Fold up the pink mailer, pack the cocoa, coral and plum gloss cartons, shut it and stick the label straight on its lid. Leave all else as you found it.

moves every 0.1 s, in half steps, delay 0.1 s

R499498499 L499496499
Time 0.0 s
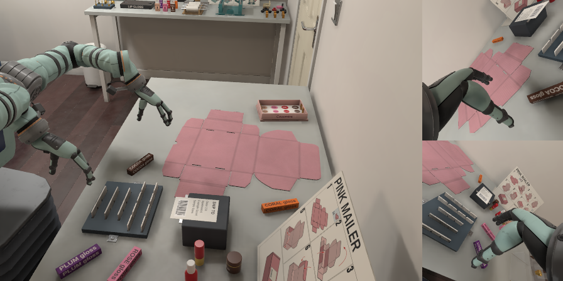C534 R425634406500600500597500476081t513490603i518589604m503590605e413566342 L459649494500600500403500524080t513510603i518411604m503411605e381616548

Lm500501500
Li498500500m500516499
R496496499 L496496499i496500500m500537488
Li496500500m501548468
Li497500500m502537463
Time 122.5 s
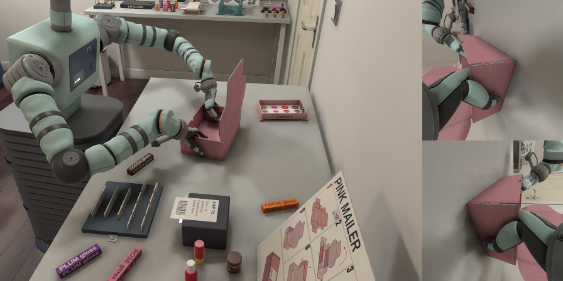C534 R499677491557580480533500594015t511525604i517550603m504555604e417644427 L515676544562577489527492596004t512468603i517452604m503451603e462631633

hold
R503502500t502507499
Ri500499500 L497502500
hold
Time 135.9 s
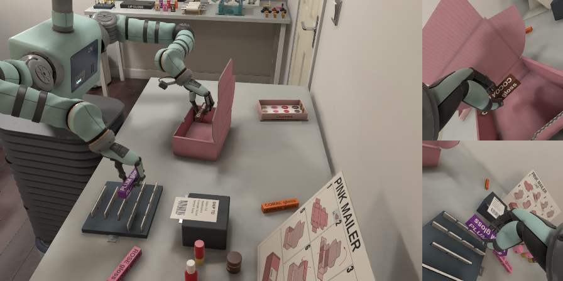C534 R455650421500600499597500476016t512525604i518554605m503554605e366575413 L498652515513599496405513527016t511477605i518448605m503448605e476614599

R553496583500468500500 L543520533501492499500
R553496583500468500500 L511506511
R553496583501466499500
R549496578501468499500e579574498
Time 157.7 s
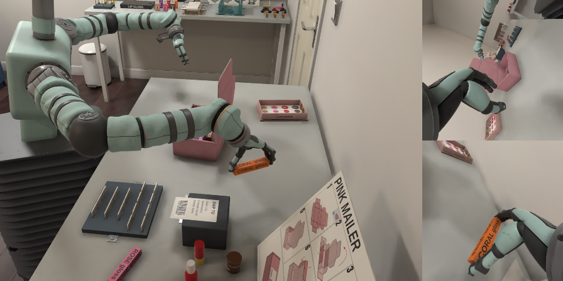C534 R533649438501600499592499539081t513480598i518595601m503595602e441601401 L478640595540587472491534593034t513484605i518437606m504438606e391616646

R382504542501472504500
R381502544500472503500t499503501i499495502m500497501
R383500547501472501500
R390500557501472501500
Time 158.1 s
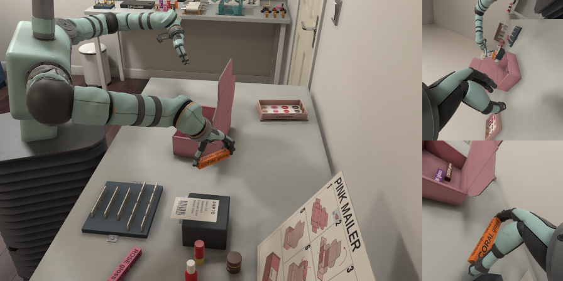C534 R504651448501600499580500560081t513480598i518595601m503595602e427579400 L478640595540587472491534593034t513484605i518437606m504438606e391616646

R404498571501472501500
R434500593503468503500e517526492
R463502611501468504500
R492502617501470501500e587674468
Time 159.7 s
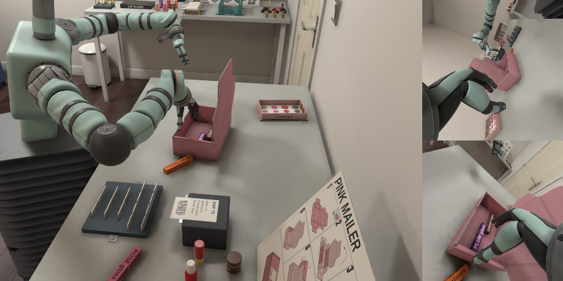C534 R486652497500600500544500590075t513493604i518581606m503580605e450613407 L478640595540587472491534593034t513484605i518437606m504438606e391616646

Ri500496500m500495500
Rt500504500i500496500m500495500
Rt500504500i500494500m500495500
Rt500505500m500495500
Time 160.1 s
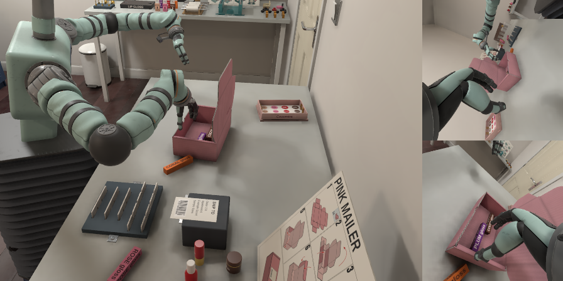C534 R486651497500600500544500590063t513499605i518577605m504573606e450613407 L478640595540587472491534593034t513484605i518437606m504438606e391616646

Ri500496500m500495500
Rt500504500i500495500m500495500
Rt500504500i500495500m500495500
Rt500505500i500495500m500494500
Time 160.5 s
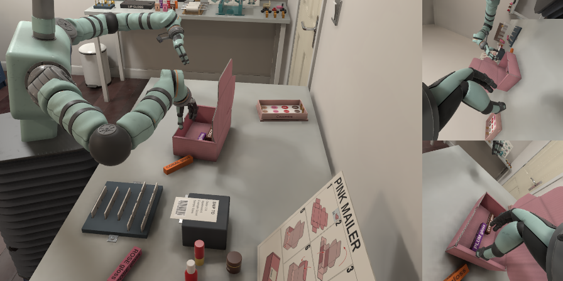C534 R486651497500600500544500590052t513504605i517571605m504567606e450613407 L478640595540587472491534593034t513484605i518437606m504438606e391616646

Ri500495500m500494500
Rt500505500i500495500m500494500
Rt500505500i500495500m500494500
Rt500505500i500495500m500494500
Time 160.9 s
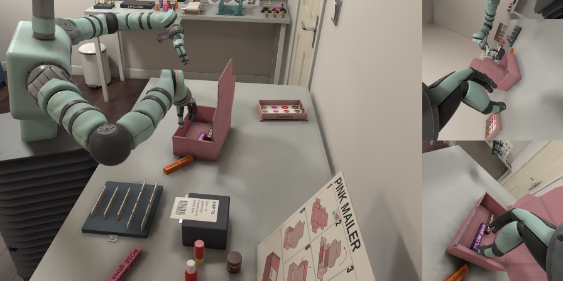C534 R486651497500600500544500590041t513509605i517565605m504560606e450613407 L478640595540587472491534593034t513484605i518437606m504438606e391616646

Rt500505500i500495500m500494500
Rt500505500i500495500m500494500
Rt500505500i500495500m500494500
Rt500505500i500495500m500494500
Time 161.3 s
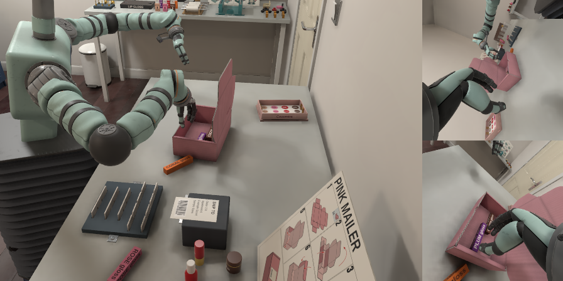C534 R486651497500600500544500590030t513514605i517559605m504554606e450613407 L478640595540587472491534593034t513484605i518437606m504438606e391616646

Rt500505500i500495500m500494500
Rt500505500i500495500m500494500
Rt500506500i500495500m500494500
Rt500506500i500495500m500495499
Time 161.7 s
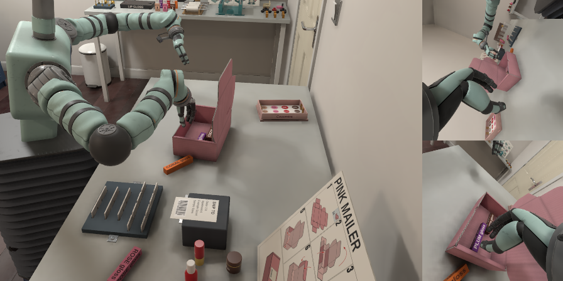C534 R486651497500600500544500590017t513520605i517553605m504546606e450613407 L478640595540587472491534593034t513484605i518437606m504438606e391616646

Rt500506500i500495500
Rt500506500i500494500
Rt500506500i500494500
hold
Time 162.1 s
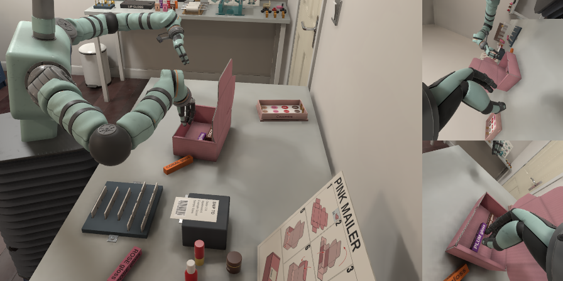C534 R486651497500600500544500590006t513526605i517548606m504542605e450613407 L478640595540587472491534593034t513484605i518437606m504438606e391616646

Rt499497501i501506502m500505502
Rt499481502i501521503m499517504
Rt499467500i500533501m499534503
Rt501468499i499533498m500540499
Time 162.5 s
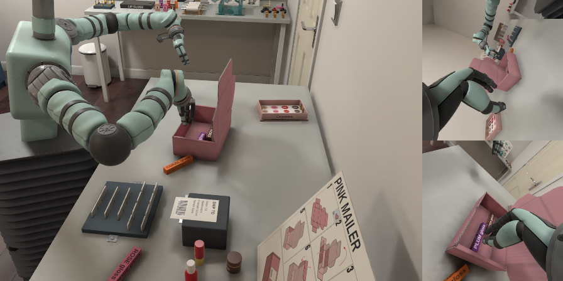C534 R486651497500600500544500590011t513526606i518551608m503547607e450613407 L478640595540587472491534593034t513484605i518437606m504438606e391616646

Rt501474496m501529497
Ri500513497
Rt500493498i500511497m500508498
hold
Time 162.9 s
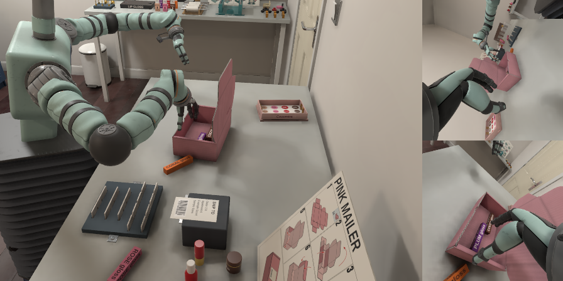C534 R486651497500600500544500590078t513492604i517581607m504585606e450613407 L478640595540587472491534593034t513484605i518437606m504438606e391616646

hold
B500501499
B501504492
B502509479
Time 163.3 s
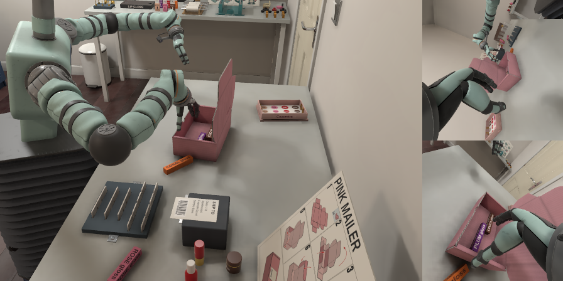C534 R486651497500600500544500590081t513489603i517589604m503589605e450613407 L478640595540587472491534593034t513484605i518437606m504438606e391616646

B503514466
B504520454
B505524444
B507527436
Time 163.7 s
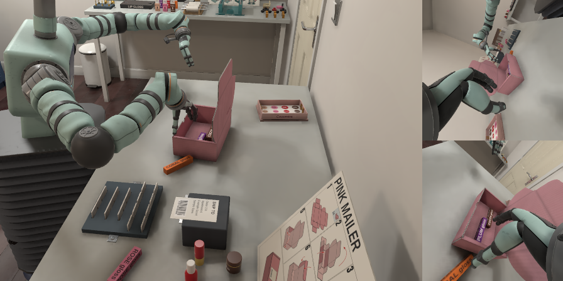C534 R484652492500600500551500586081t513489603i517589604m503589605e438613405 L484640590538587469499534594034t513484605i518437606m504438606e403616648

B507530430
B507531427
B508531428
B508530431
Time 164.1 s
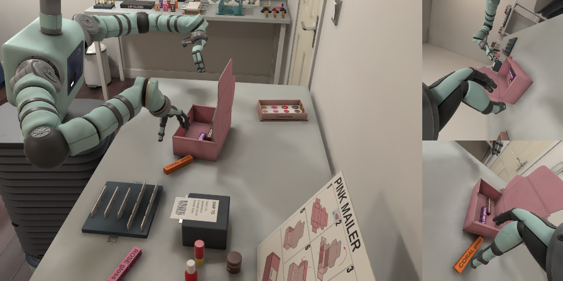C534 R476652480500600500567500574081t513489603i517589604m503589605e413613404 L496640576530587462518534592034t513484605i518437606m504438606e430616649

B507527435
B505524443
B504520454
B503514466
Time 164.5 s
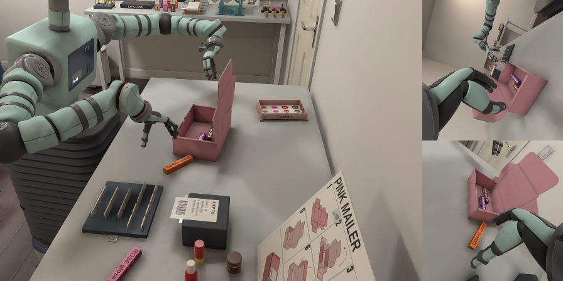C534 R466651469500600500582500557081t513489603i517589604m503589605e390613409 L507640559521587456538535586034t513484605i518437606m504438606e455616645

B502508479
hold
hold
hold
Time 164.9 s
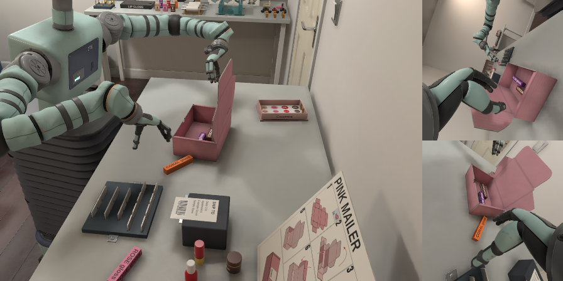C534 R461651466500600500586500551081t513489603i517589604m503589605e382613411 L509640552518587454544535583034t513484605i518437606m504438606e464616643

hold
hold
hold
hold
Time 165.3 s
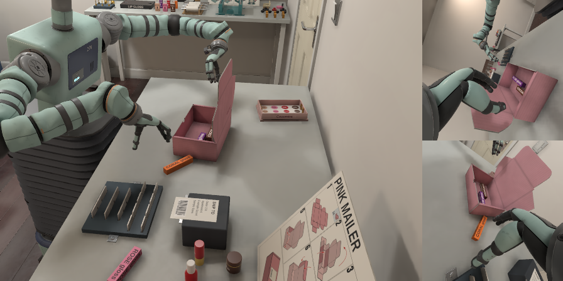C534 R461651466500600500586500551081t513489603i517589604m503589605e382613411 L509640552518587454544534583034t513484605i518437606m504438606e464616643

hold
R508498506501524501500t500503501i500497501m500497500
R520498512501548504500t500509501i500491501m500491500
R525496514499554504500t500511501i500489501m500488500
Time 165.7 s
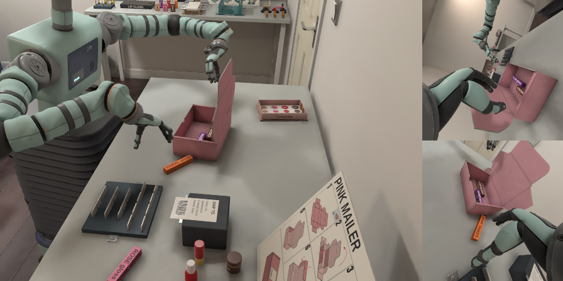C534 R463652467499600501592501540081t513490604i517588605m503588605e383613411 L509640552518587454544534583034t513484605i518437606m504438606e464616643

R525498514500556503500t500512500i500488500m500488500
R524498513501556504500t500512500i500489500m500488500
R522496514501556504500t500512500i500489500m500488500
R522496514500556503500t500513500i500489500m500488500
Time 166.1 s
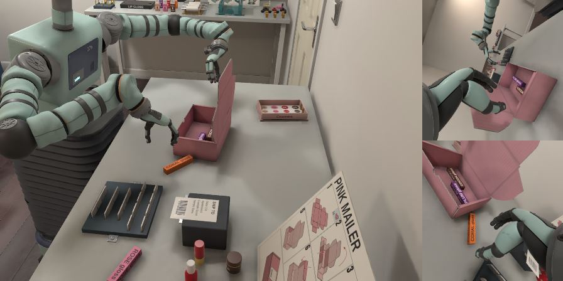C534 R469652470495600502600505498055t513505604i517572606m503573605e395614414 L509640552518587454544534583034t513484605i518437606m504438606e464616643

R524498513500556503500t500505500i500499500m500499500
R524500513501556504500t500501500i500499500m500499500
R524500513501556504500t500503500i501497500m500497500
R524504513500556503500t500503500m500497500
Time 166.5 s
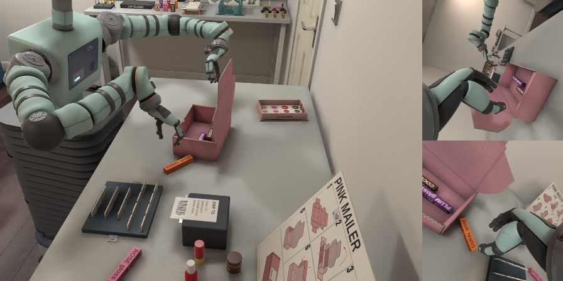C534 R475652472493600505590508457042t513512605i517567606m503567605e409613420 L509640552518587454544534583034t513484605i518437606m504438606e464616643

R521510513500554503500t500501500i500498500
R517526512500542503500t500502500i500498500m500499500
R511538506501530501500t500506499i500496499m500497499
R503526503500516500500t500501500i500498500m500499500
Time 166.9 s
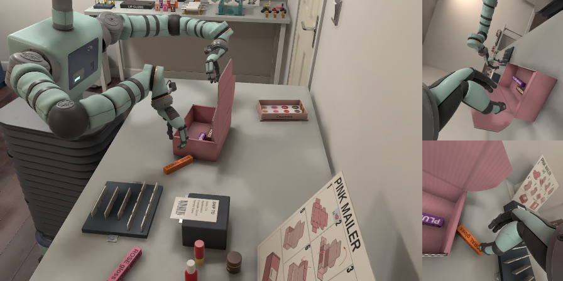C534 R479656475493600507570510430037t513515605i518564606m503564605e421610428 L509640552518587454544534583034t513484605i518437606m504438606e464616643

Ri500501500
R497498500i500502500
Ri500501500
hold
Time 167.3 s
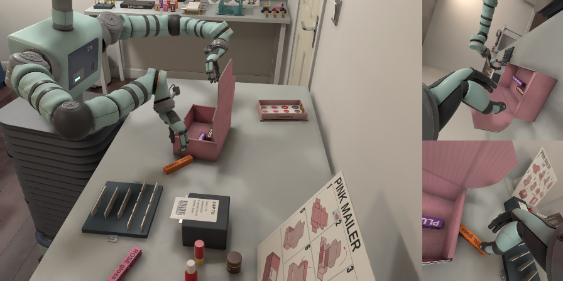C534 R480660475493600507565510425034t513516604i518562605m503563605e423611429 L509640552518587454544534583034t513484605i518437606m504438606e464616643

hold
R499498499
R497498497
hold
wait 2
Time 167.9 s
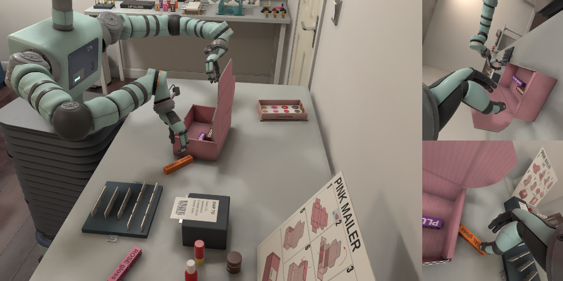C534 R480660475493600507565510425034t513516605i518563605m503563605e422611429 L509640552518587454544535583034t513484605i518437606m504438606e464616643

R497524500
R497550500e499546504
R497554500
R497546500
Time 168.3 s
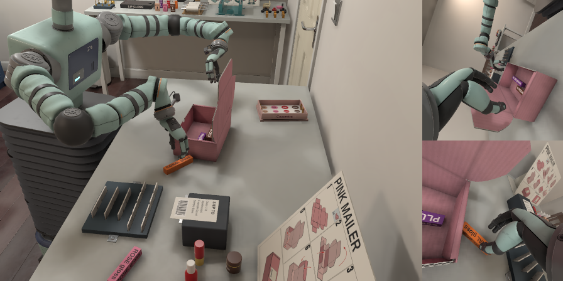C534 R480667475493599507565510425034t513516605i518563605m503563605e422616429 L509640552518587454544535583034t513484605i518437606m504438606e464616643

R499540501501502499500
R499536501
R497528500500500500500
R497518500
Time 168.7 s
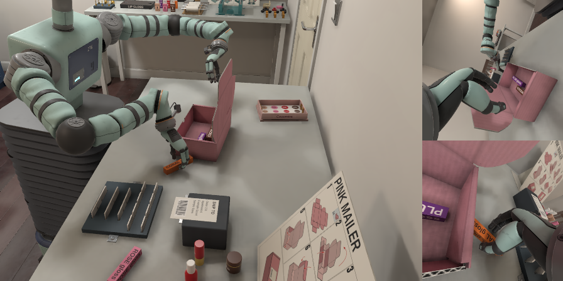C534 R480676475493599508565510424034t513516605i518563605m503563605e421622430 L509640552518587454544534583034t513484605i518437606m504438606e464616643

R497508500
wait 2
Rt500503500i500497500m500497500
Rt500505500i500495500m500495500
Ri500495500m500495500
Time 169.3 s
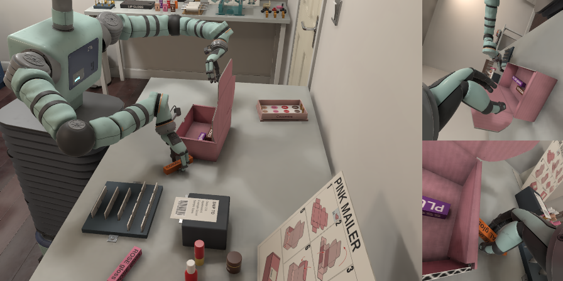C534 R480679475493599508565510425033t513516605i518562605m503562605e421624431 L509640552518587454544534583034t513484605i518437606m504438606e464616643

Rt500505500i500495500m500495500
Rt500504500i500495500m500495500
Rt500504500i500495500m500495500
Rt499504500i500495500m500495500
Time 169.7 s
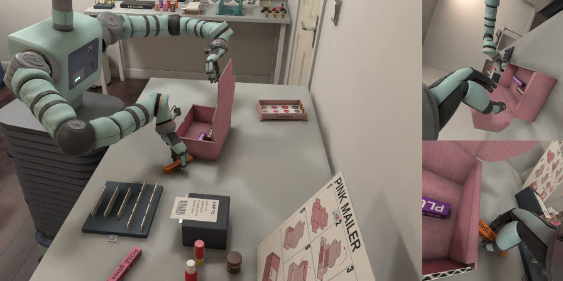C534 R480679475493599508565510425023t513521605i518557605m503557605e421624431 L509640552518587454544535583034t513484605i518437606m504438606e464616643

Rt499499500i500494500m500495500
Rt500502499i500498499m500499499
Rt501507498i500497499m500499499
Rt501510498
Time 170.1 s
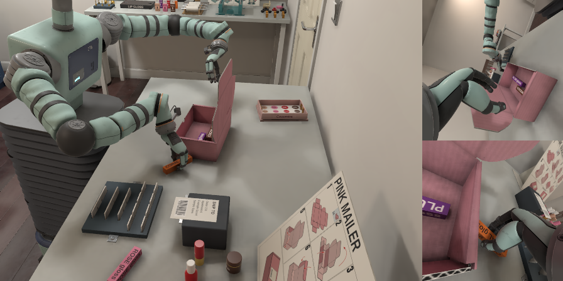C534 R480678475493599508565510425018t513521605i518552606m503552606e421624431 L509640552518587454544535583034t513484605i518437606m504438606e464616643

Ri499496499m500498499
hold
Rm500497499
hold
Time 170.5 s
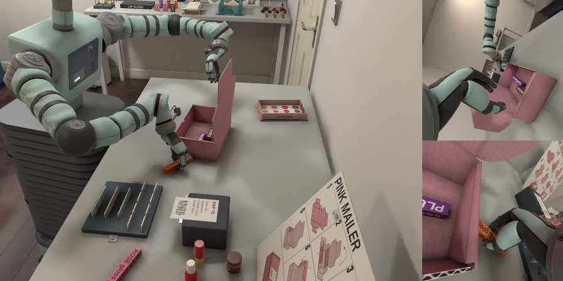C534 R480678475493599508565510425016t513524604i517553606m503553605e421624431 L509640552518587454544535583034t513484605i518437606m504438606e464616643

R497494497
R494474494
R493446490
R492416489
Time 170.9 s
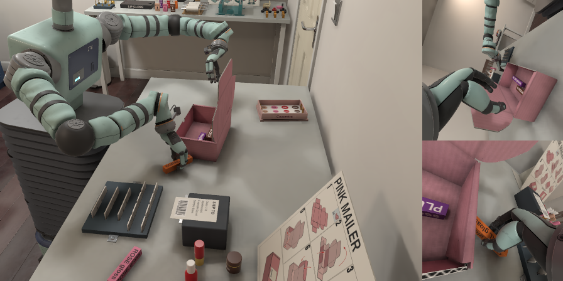C534 R479676475493599508565510425016t513524604i517553606m503553605e421623430 L509640552518587454544535583034t513484605i518437606m504438606e464616643

R494396497500498500500
R503396523500492500500
R509410552500482500500
R516448582500472500500e546488544
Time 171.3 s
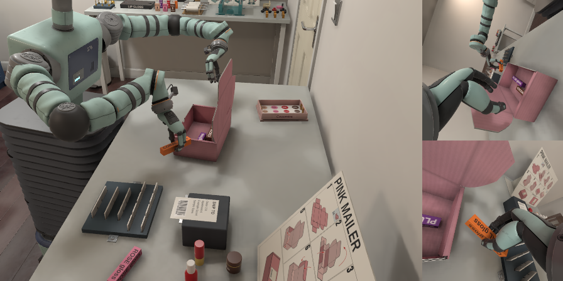C534 R479659474494600508566510426016t513524604i517553606m503553605e422609429 L509640552518587454544534583034t513484605i518437606m504438606e464616643

R523484604500466500500e556518560
R526498612500464500500e557526570
R524502613500464500500e553530574
R524502613501462499500
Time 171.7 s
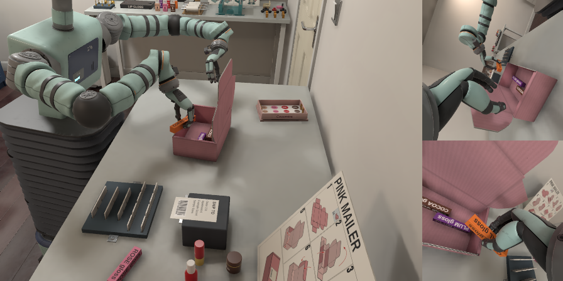C534 R484650496491599505583510445016t513524604i517553606m503553605e433609441 L509640552518587454544534583034t513484605i518437606m504438606e464616643

R524504611501462499500
R527518599501466499500
R526532581501472499500
R516522545501484499500
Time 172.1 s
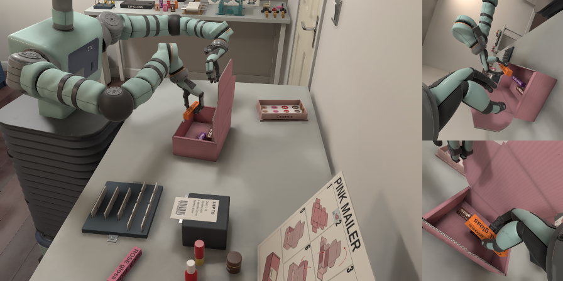C534 R490653520490599502595511469016t513524604i517553606m503553605e442615458 L509640552518587454544534583034t513484605i518437606m504438606e464616643

R504506513
hold
hold
hold
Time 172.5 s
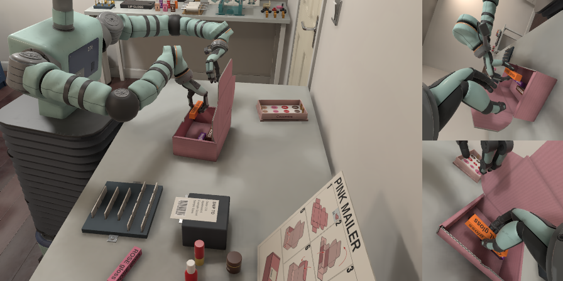C534 R493656526490599502597510476016t513524604i517553606m503553605e443619463 L509640552518587454544535583034t513484605i518437606m504438606e464616643

hold
R503536497t500512497i500491497m500496499
R506574497t501520493i500486495m501493497
R504578499t502523491i500484494m501492497
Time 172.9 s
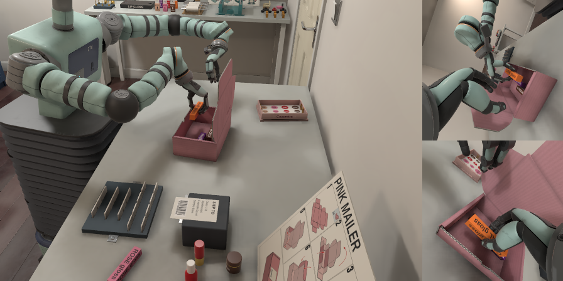C534 R493657527490599502597510476016t513524604i517553606m503553605e443621463 L509640552518587454544535583034t513484605i518437606m504438606e464616643

R500568497t502524491i499483494m501491497
R497548497m500491496
R496528501t503523491
R497514500i499484493
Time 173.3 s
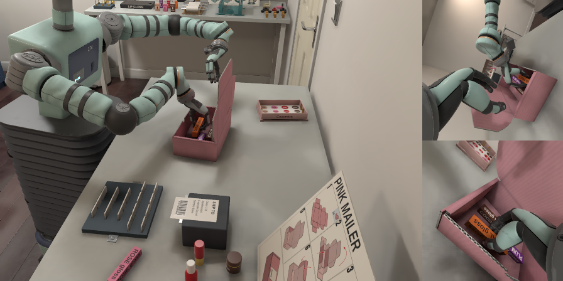C534 R494675526490599502597510476014t512525604i518552606m504553606e441630464 L509640552518587454544535583034t513484605i518437606m504438606e464616643

R499506499t502518494i500488496m500493498
Rt500506499i500496499m500498500
Rt500499500i500501500m500501500
Rt500499500i500501500m500501500
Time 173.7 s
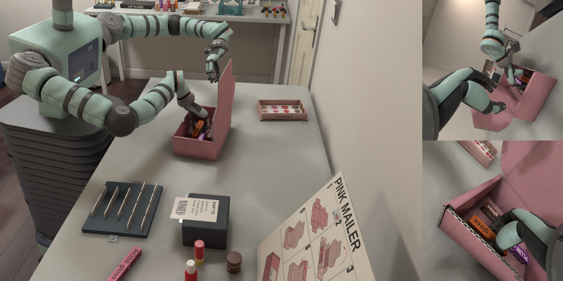C534 R494678526490599502597510476015t512525604i518552606m503553606e440632464 L509640552518587454544535583034t513484605i518437606m504438606e464616643

Rt500499500i500502500m500502500
Rt500498500i500502500m500503500
Rt500495500i500507500m501506500
Rm500505499
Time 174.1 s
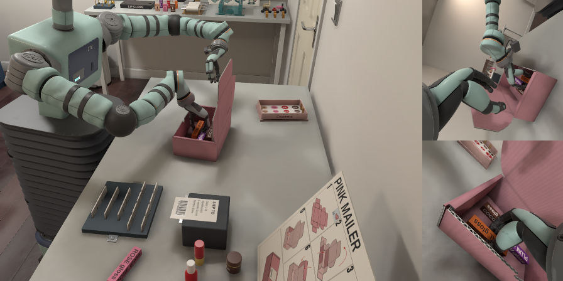C534 R494678526490599502597510476020t512522605i517554606m503555606e440632464 L509640552518587454544535583034t513484605i518437606m504438606e464616643

Rt500498500i500504500
Rm500501500
Rm500501500
R496484499
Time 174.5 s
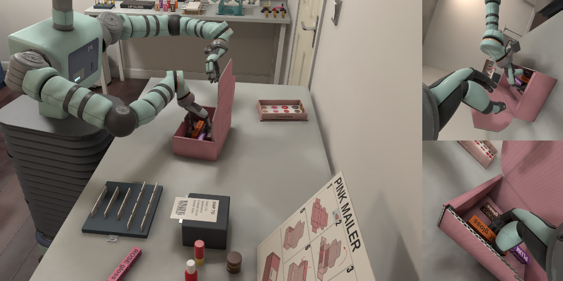C534 R494678526490599502597510476029t512519605i517560606m503560605e440632464 L509640552518587454544535583034t513484605i518437606m504438606e464616643

R496466499t500499500i500501500m500501500
R496440499
R494420500i500502499m500501500
R489408503t501498500i500502499m500502500
